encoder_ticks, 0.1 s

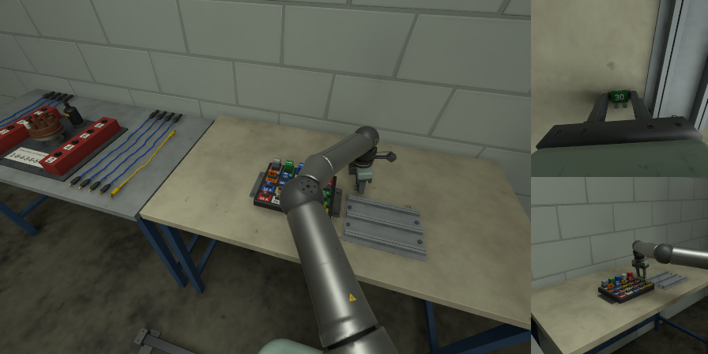R joints -36 83 -80 68 -108 -77 51, 704 5 12, 4 -19 -98, -98 -18 0, 41. Torso joints 519. Base. Camera 10 173 689, 67 20 -71, 28 -96 0
1635,2995,1135,2816,815,1177,2630,41,519,0,0,2048

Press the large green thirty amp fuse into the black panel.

1681,2965,1176,2800,843,1139,2599,41,519,0,0,2048
